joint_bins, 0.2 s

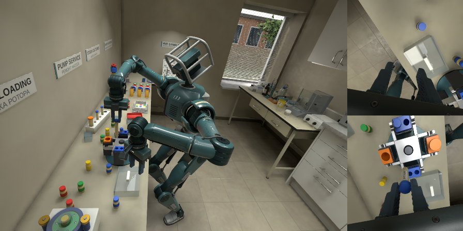R joints 123 -1 -109 73 -54 83 -6, 454 61 283, 2 -1 -100, -95 30 -2, 20. L joints 116 71 -108 109 -79 94 -113, 408 350 214, -1 0 -100, 49 -87 0, 44. Torso joints 357. Base. Camera 534 849 762, -41 -78 -48, -91 39 14

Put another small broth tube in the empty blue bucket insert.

126 111 132 116 128 129 133 38 128 128 128 128 128 128 128 102 128 128 128 128
